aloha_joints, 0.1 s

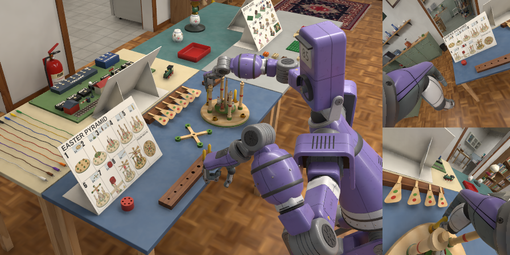R joints 118 59 -90 63 56 -62 60, 643 -531 108, 4 -3 -100, 68 -73 5, 3, tips 15 32 124, 17 56 126, 7 44 64, -10 43 56. L joints 20 89 59 125 94 -99 36, 383 359 342, 0 0 -100, -100 -4 0, 24, tips 15 -19 124, 15 -75 126, 6 -43 74, -10 -40 66. Torso joints 331. Base. Camera 195 1227 1167, 24 -78 -58, -96 -29 0
[0.345, 1.555, 1.036, 2.173, 1.634, -1.722, 0.622, 0.25, 0.015, -0.019, 0.124, 0.015, -0.075, 0.126, 0.006, -0.043, 0.074, -0.010, -0.040, 0.066, 2.068, 1.037, -1.573, 1.094, 0.981, -1.078, 1.050, 0.04, 0.015, 0.032, 0.124, 0.017, 0.056, 0.126, 0.007, 0.044, 0.064, -0.010, 0.043, 0.056, 0.331, 0.000, 0.000, 0.000]

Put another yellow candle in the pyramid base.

[0.345, 1.555, 1.036, 2.173, 1.634, -1.722, 0.622, 0.25, 0.015, -0.019, 0.124, 0.014, -0.075, 0.125, 0.006, -0.043, 0.074, -0.010, -0.040, 0.066, 2.066, 1.039, -1.573, 1.093, 0.981, -1.075, 1.050, 0.00, 0.018, 0.042, 0.122, 0.018, 0.046, 0.123, 0.007, 0.045, 0.063, -0.010, 0.044, 0.055, 0.331, 0.000, 0.000, 0.000]
